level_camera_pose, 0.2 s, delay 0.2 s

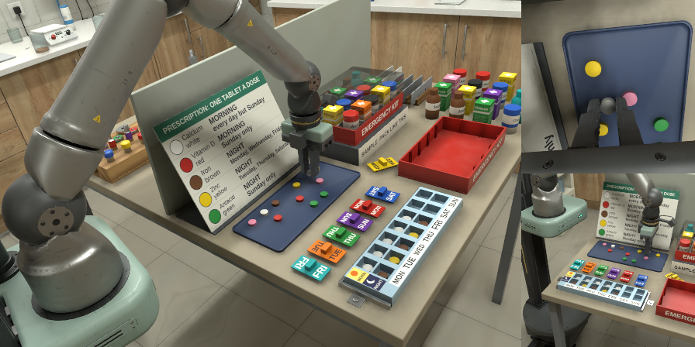R 42 557 883, 0 100 0, 76 0 -65, 17. Camera 1412, -7 53 85, 99 13 0
R511639471500600500576500435017

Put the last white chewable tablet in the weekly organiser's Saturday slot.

R528633457500600500576500435015
